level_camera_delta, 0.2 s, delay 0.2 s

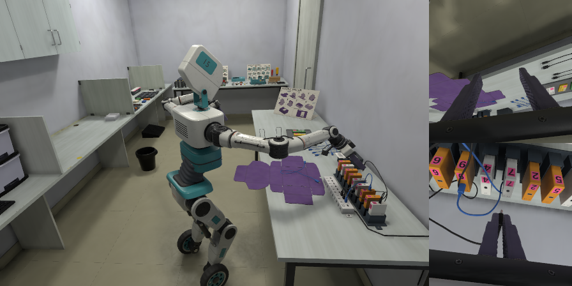R 711 667 1123, 69 72 -6, 8 0 100, 9. L 40 647 1881, 53 82 -23, 41 0 91, 70. Base. Camera 860, -2 40 91, 100 6 0

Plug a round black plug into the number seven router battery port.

R501520509500500500492 L500500500 B500500500
